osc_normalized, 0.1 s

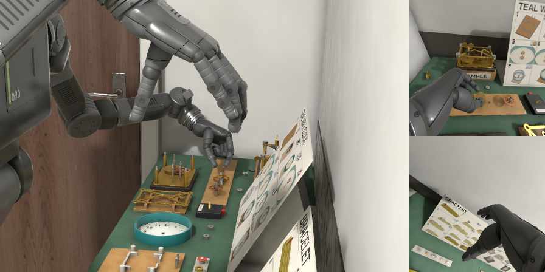R 429 -371 434, 0 0 -100, 100 0 0, 96, tips 15 -12 123, 21 106 124, 4 106 125, -13 107 122, -28 104 102. L 384 542 65, 18 -64 -75, -97 -26 -1, 7, tips 15 -31 125, 15 -63 126, 7 -43 74, -10 -41 66, -21 -39 59. Base. Camera 540 -1077 621, -12 95 -28, 99 13 2

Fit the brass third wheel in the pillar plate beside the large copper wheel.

[0.000, 0.000, 0.000, 0.000, 0.000, 0.000, -1.00, 0.000, 0.000, 0.000, 0.000, 0.000, 0.000, 0.000, 0.000, 0.000, 0.000, 0.000, 0.000, 0.000, 0.000, 0.000, -0.001, 0.003, -0.037, 0.010, -0.004, -0.004, 0.84, 0.000, 0.000, 0.000, 0.000, 0.000, 0.000, 0.000, 0.000, 0.000, 0.000, 0.000, 0.000, 0.000, 0.000, 0.000, 0.000, 0.000, 0.000]
